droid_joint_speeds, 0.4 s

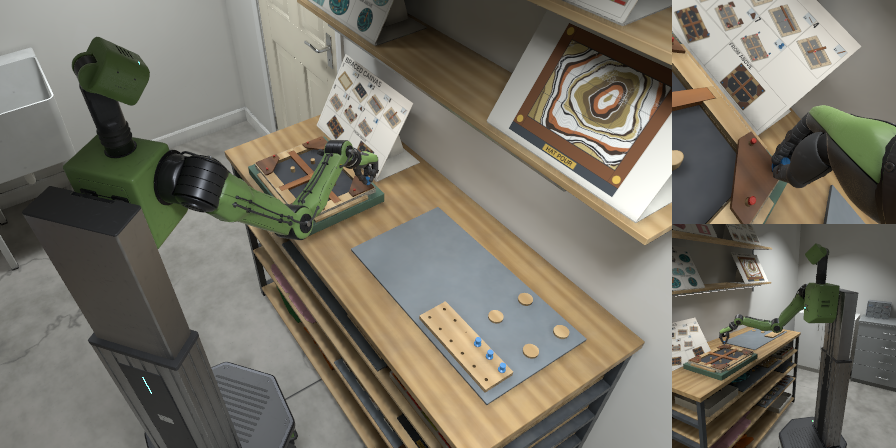R joints 30 19 72 -64 15, 651 -361 92, 5 -12 -99, 93 -36 9, 1, tips 15 38 124, 24 52 126, 6 55 125, -10 42 57. Torso joints 818. Base. Camera -722 -815 1294, 66 28 -70, 33 -94 -6

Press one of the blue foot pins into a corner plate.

[0.00, -0.01, -0.06, 0.06, 0.00, 1.00, 0.000, 0.000, 0.000, -0.001, -0.002, 0.000, 0.000, 0.000, 0.000, 0.000, 0.000, 0.000, 0.000, 0.000, 0.000, 0.000]
